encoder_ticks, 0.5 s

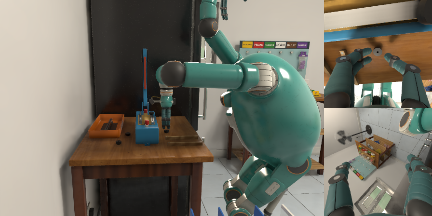R joints 160 -4 41 79 2 115 26, 119 -243 624, -49 -50 -71, 70 26 -66, 126, tips 0 -75 146, 12 74 147, -12 74 147. L joints 111 50 -80 110 -88 83 -1, 446 56 42, -1 0 -100, 8 -100 0, 29, tips 0 24 145, 12 -22 147, -12 -23 147. Torso joints 392. Base. Camera 307 1211 381, 13 -97 -21, -99 -14 1
3870,2003,2520,2944,2074,3358,2339,126,0,-75,146,12,74,147,-12,74,147,3308,2616,1138,3298,1044,2994,2031,29,0,24,145,12,-22,147,-12,-23,147,392,0,0,2048

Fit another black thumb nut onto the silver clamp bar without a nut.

3870,2002,2520,2944,2074,3357,2339,126,0,-75,146,12,74,147,-12,74,147,3281,2605,1122,3294,1010,2974,2035,18,0,18,145,12,-15,147,-12,-15,147,392,0,0,2048
